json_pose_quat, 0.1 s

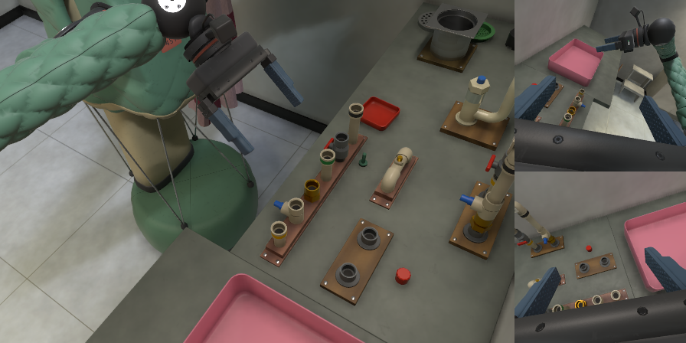R 680 -344 365, 76 -6 -64, -8 -100 0, 110. L 642 39 452, 12 -96 -26, -97 -17 18, 110. Base. Camera 954 -723 817, -40 49 -77, 83 56 -8
{"right": {"position": [0.680, -0.344, 0.365], "rotation": [0.017, 0.906, -0.038, 0.421], "gripper": 0.110}, "left": {"position": [0.642, 0.039, 0.452], "rotation": [0.444, 0.643, -0.467, 0.414], "gripper": 0.110}, "base": [0.000, 0.000, 0.000]}

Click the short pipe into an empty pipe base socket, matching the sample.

{"right": {"position": [0.681, -0.345, 0.328], "gripper": 0.070}, "left": {"rotation": [0.445, 0.643, -0.467, 0.413]}}
